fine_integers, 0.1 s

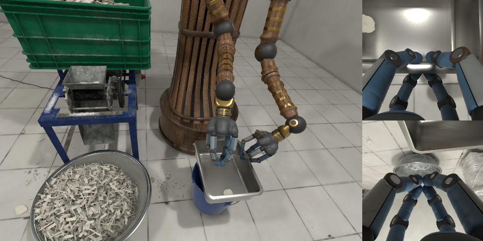R 665 -110 496, 66 -10 -75, 63 60 48, 6, tips 0 -13 179, 13 0 179, 0 13 179, -13 0 179. L 551 100 349, -1 -60 -80, -71 -56 42, 16, tips 0 21 178, 16 2 178, -2 -15 178, -15 -3 177. Camera 1046 -386 1088, -71 18 -68, 15 98 10
66458,-10976,49607,11199,21639,3027,633,0,-1297,17920,1295,-11,17945,-15,1296,17940,-1330,-27,17949,55113,10005,34911,23336,-9826,3099,1646,0,2116,17798,1603,222,17837,-234,-1490,17761,-1471,-253,17743

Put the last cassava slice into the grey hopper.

67591,-6395,47344,9443,22319,3764,501,0,-1199,17865,1222,-22,17918,-15,1210,17922,-1261,-36,17924,55103,10002,34912,23283,-9816,3116,130,0,1884,17684,1065,15,17609,-40,-1195,17627,-1176,-49,17611
